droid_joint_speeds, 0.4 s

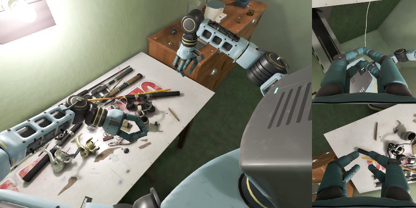R joints 92 25 -75 63 85 -106 -62, 574 -166 229, -4 -1 -100, -17 98 0, 20, tips 19 -18 131, 19 18 131, -19 18 131, -19 -18 131. L joints -52 120 37 115 -10 63 -50, 345 112 220, -37 -81 -45, 63 -58 52, 0, tips 19 3 130, 19 -7 131, -19 -6 130, -19 4 131. Torso joints 595. Camera 60 190 734, 58 -25 -78, -36 -93 3

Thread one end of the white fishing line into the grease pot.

[0.00, 0.00, 0.00, 0.00, 0.00, 0.00, 0.00, 0.82, 0.000, 0.000, 0.000, 0.000, 0.000, 0.000, 0.000, 0.000, 0.000, 0.000, 0.000, 0.000, 0.06, -0.02, -0.17, 0.04, 0.46, -0.27, 0.20, 1.00, 0.000, 0.000, 0.000, 0.000, 0.000, 0.000, 0.000, 0.000, 0.000, 0.000, 0.000, 0.000, -0.002]
